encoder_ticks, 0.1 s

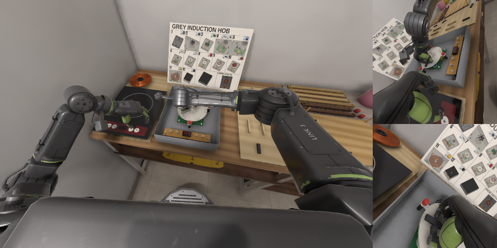R joints 79 7 -99 82 38 -78 94, 557 38 40, 7 -1 -100, 99 -15 7, 8, tips 18 31 106, 19 62 108, 6 45 63, -10 43 56, -22 42 51. L joints 18 47 -8 125 71 -85 -16, 399 224 108, 3 -1 -100, -59 81 -3, 37, tips 15 -21 124, 23 -73 125, 7 -72 125, -10 -40 66, -22 -39 60. Torso joints 443. Base. Head 3 55. Camera 95 6 551, 57 3 -82, 5 -100 0
2950,2123,924,2979,2485,1156,3122,8,18,31,106,19,62,108,6,45,63,-10,43,56,-22,42,51,2252,2586,1962,3466,2857,1078,1869,37,15,-21,124,23,-73,125,7,-72,125,-10,-40,66,-22,-39,60,443,0,0,2048,2080,2672

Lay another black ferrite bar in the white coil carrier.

2950,2123,923,2979,2485,1157,3122,15,18,24,107,18,67,107,6,43,70,-10,42,59,-22,41,54,2252,2586,1962,3466,2857,1078,1869,37,15,-21,124,23,-73,125,7,-72,125,-10,-40,66,-21,-39,60,442,0,0,2048,2080,2672
